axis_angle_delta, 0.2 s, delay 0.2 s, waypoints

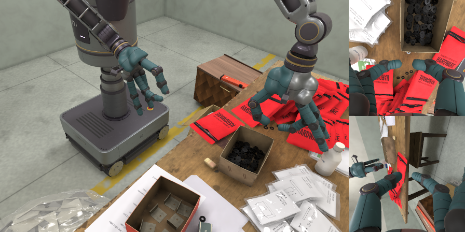R 195 610 89, -3 88 -47, 1 -47 -88, 29, tips 0 -30 232, 37 164 207, 0 28 235, -37 164 206. L 84 1054 106, 8 2 -100, 18 -98 -1, 29, tips 0 30 208, 37 -164 206, 0 -27 210, -37 -164 207. Camera 825 1182 691, -60 -47 -65, -65 76 5

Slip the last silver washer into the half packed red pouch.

right position: 0.0 0.0 0.0; rotation: 0.31 -0.66 0.68 0.2; gripper: 3.0; thumb: 0.0 0.0 0.0; middle: 0.0 0.0 -0.1
left position: -0.1 0.0 -2.0; gripper: 2.8; thumb: 0.0 -0.1 0.1; index: 0.0 0.1 0.1; middle: 0.0 0.0 0.0; ring: 0.0 0.0 0.0
